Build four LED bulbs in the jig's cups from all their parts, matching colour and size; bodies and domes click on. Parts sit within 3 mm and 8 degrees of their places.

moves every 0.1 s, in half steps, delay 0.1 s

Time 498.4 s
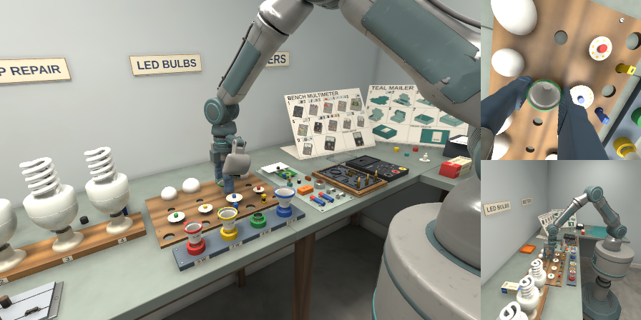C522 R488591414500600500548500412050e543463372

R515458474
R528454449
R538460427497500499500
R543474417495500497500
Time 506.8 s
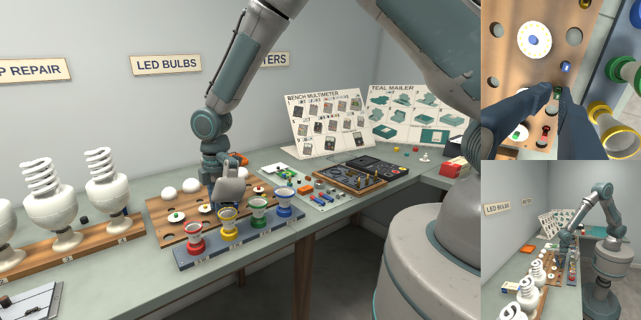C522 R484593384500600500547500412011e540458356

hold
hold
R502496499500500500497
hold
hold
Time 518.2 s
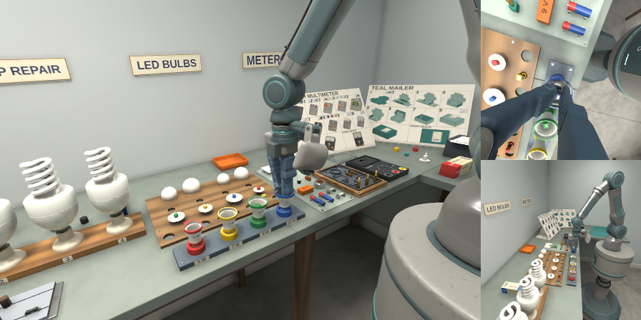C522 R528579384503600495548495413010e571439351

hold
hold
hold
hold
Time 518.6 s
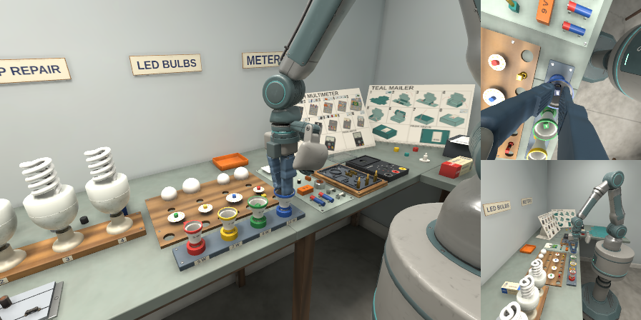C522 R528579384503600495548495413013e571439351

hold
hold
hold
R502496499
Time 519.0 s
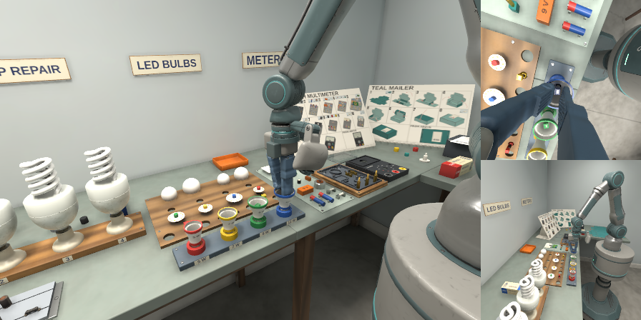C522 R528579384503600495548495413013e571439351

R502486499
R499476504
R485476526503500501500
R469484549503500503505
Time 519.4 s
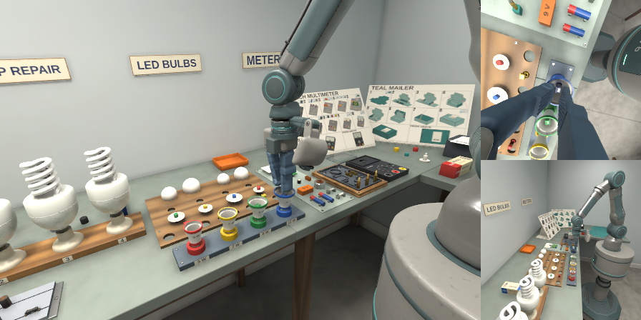C522 R528576384503600496548495413013e572438350

R458502566505502503500
R456520568507502502500
R466542552
R479556534
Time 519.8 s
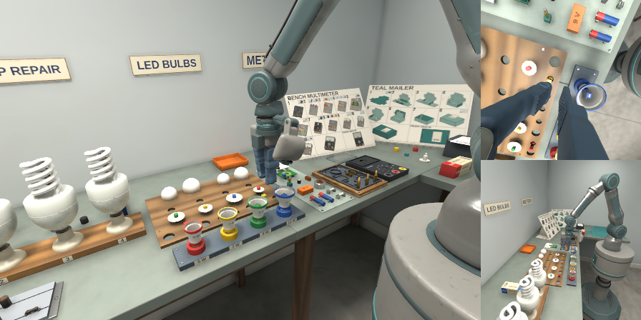C522 R518578398501600499548499412018e567442356

R491550518503502503500
R499532504
R503512497
hold
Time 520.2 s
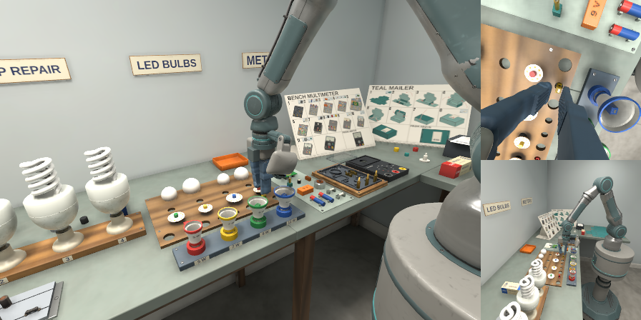C522 R516587402500600500547500412018e560448363

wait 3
R502498499
hold
hold
R504512499500498500500
R503524497
R502526499
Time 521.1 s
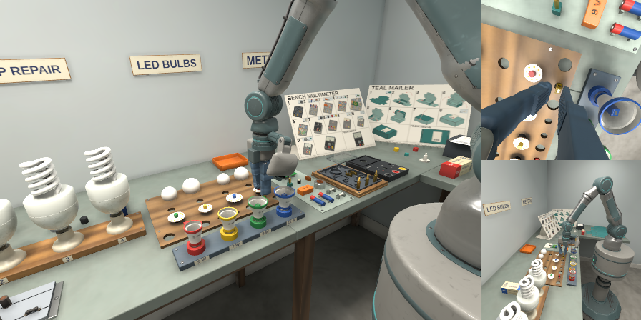C522 R516589402500600500547500412018e559449364

R502520499
R502510499500500500500
R502502499
hold
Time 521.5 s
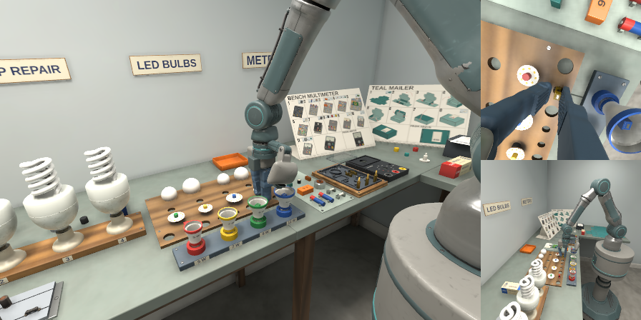C522 R516593402500600500548500412018e556451366

R502498499500500500491
hold
hold
hold
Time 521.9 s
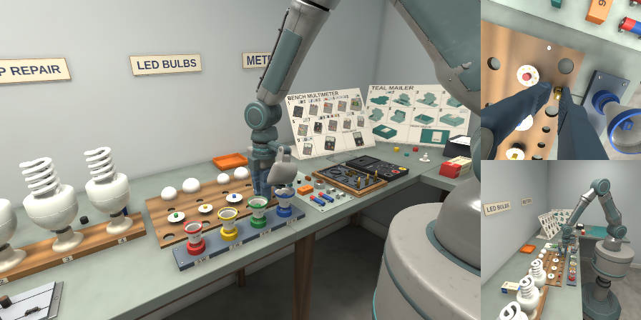C522 R516594402500600500548500412013e556451366

hold
hold
R502496499500500500497
hold
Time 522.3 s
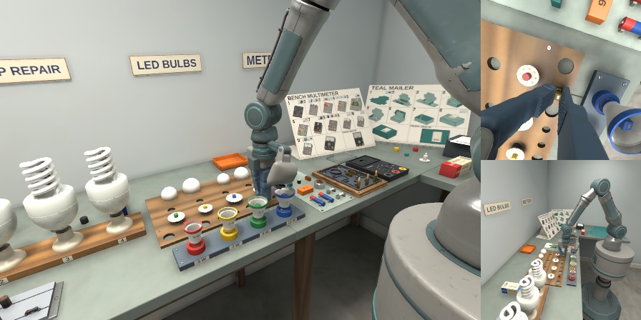C522 R516594402500600500548500412010e556451366

hold
hold
R502482499
R500462494
R487438477
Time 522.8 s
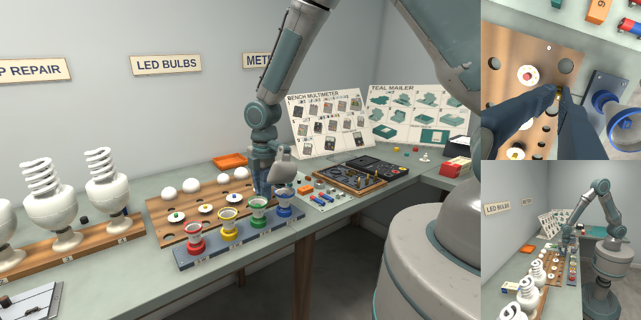C522 R516592402501600500548500412009e557451366

R474426456
R456434434
R447452418497498499500
R441466412
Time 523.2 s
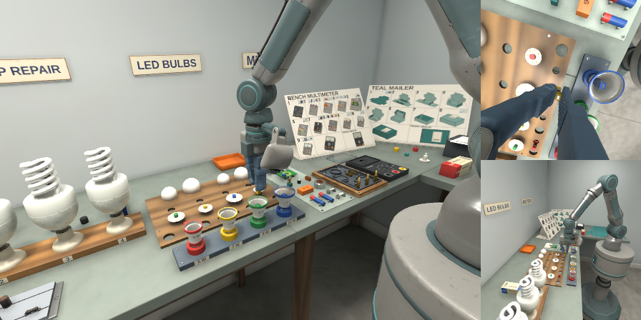C522 R510579393500600500548500412009e561444356

R440472410497500499500
R443476411497500499500
R447480416
R461490437
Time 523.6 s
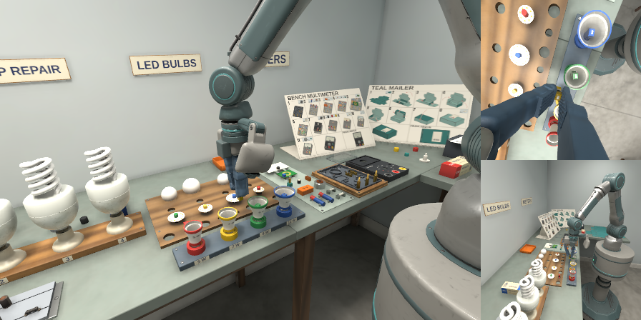C522 R497572374502600500548499412009e559443346

R477500461
R492504481
R498500494498500501500
hold
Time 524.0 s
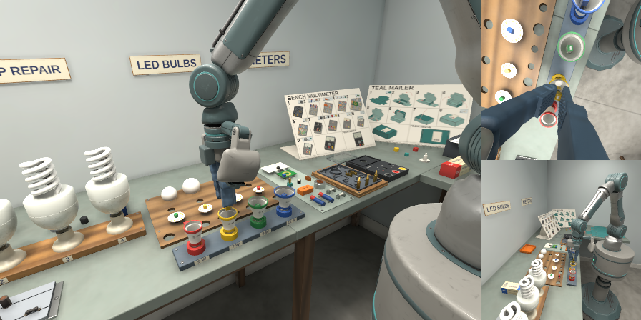C522 R491572364502600499548498412009e556444342

R502498499498500501500
hold
hold
hold
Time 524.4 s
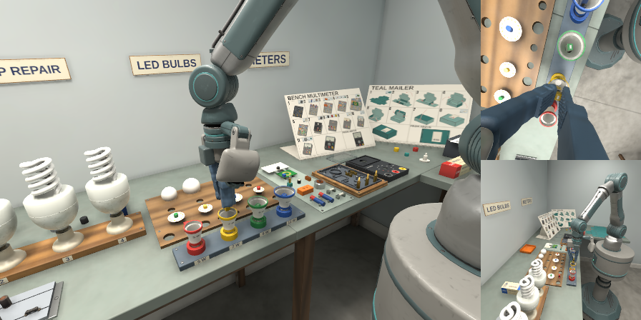C522 R491572364502600498548497412009e556444342

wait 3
R504504499496498501500
R504512499494498500500
R504520499
R503524497
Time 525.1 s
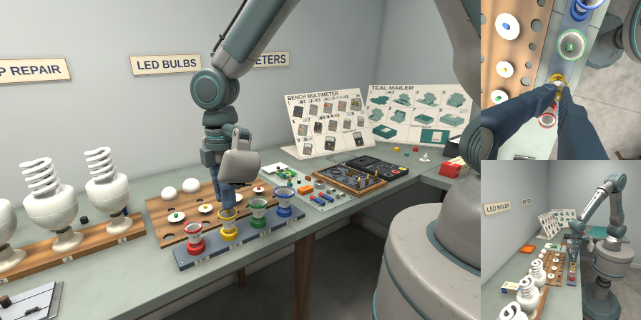C522 R491574364502600495549495413009e555444343

R503518497
R502508499
R502502499
hold
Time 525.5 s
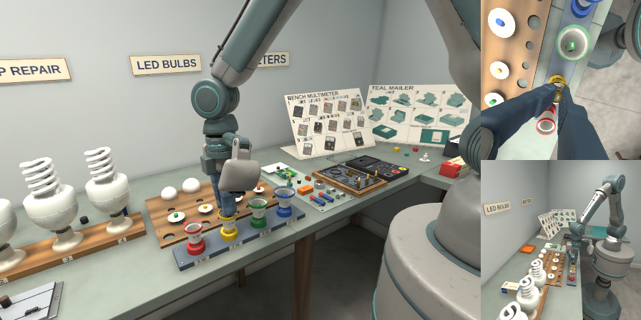C522 R491578364502600495549495413009e552446344

hold
R504498499500500500503
hold
hold
R502496499
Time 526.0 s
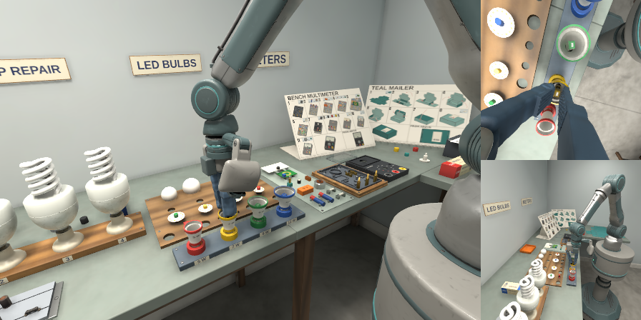C522 R491578364503600495549495413012e552446344

hold
hold
hold
hold
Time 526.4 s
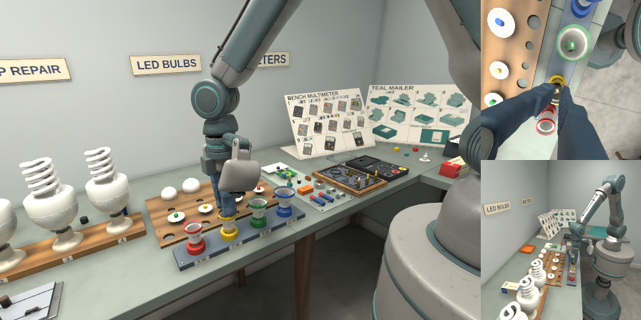C522 R491578364503600495549495413012e552446344

hold
hold
hold
hold
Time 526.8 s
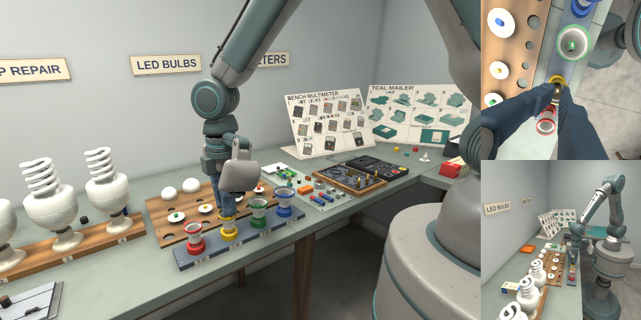C522 R491578364503600495549495413012e552446344

R500484500
R494476502
R466486513503502501500
R434504523503502503506
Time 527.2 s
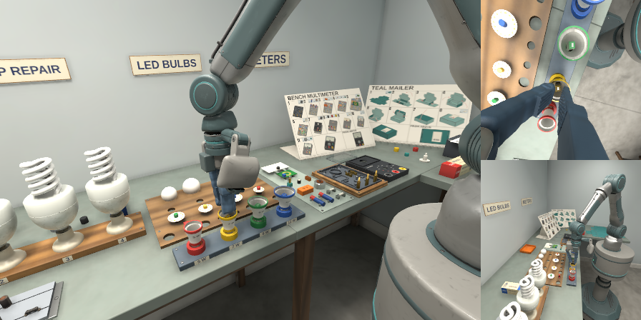C522 R491575364503600495549495413012e553445344

R418522527505502503500
R417530528
R422536526505502503500
R432538523
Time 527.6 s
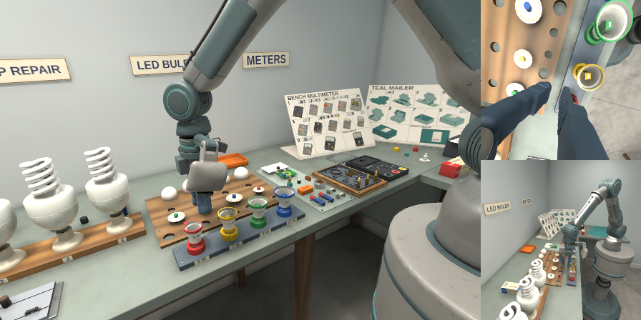C522 R474579369502600498548497412018e541454347

R455534516503500503500
R479526507
R496512501
R502502499
